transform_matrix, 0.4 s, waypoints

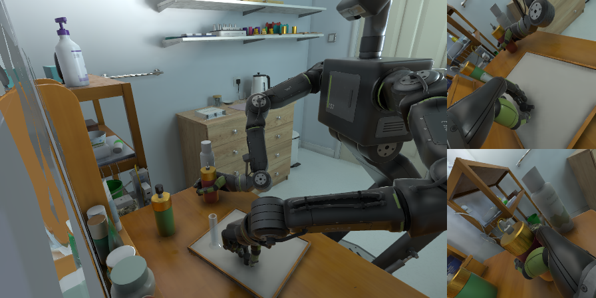R 596 14 59, 93 31 -21, 31 -95 0, 9, tips 15 32 122, 21 63 124, 5 50 123, -12 55 120, -27 72 109. L 491 298 29, -1 0 -100, -35 94 0, 21, tips 15 -26 125, 23 -63 126, 6 -61 126, -10 -40 66, -21 -39 60. Base. Camera 583 734 510, -10 -91 -39, -99 13 -5
right matrix: 0.194 0.313 0.930 0.596 0.067 -0.950 0.306 0.014 0.979 0.003 -0.205 0.059; gripper: 0.009; thumb: 0.015 0.032 0.122; index: 0.021 0.063 0.124; middle: 0.005 0.050 0.123; ring: -0.012 0.055 0.120; little: -0.027 0.072 0.109
left matrix: -0.937 -0.349 -0.006 0.491 -0.349 0.937 0.002 0.298 0.005 0.004 -1.000 0.029; gripper: 0.021; thumb: 0.015 -0.026 0.125; index: 0.023 -0.063 0.126; middle: 0.006 -0.061 0.126; ring: -0.010 -0.040 0.066; little: -0.021 -0.039 0.060
base: 0.000 0.000 0.000

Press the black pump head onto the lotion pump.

right matrix: 0.201 0.318 0.926 0.596 0.069 -0.948 0.310 0.013 0.977 0.002 -0.213 0.059; gripper: 0.000; thumb: 0.016 0.053 0.115; index: 0.022 0.056 0.123; middle: 0.004 0.049 0.123; ring: -0.012 0.052 0.118; little: -0.027 0.069 0.109
left matrix: -0.937 -0.348 -0.006 0.490 -0.348 0.937 0.002 0.298 0.005 0.004 -1.000 0.028; gripper: 0.001; thumb: 0.015 -0.031 0.123; index: 0.023 -0.054 0.125; middle: 0.007 -0.056 0.124; little: -0.021 -0.039 0.059
base: 0.000 0.000 -0.001
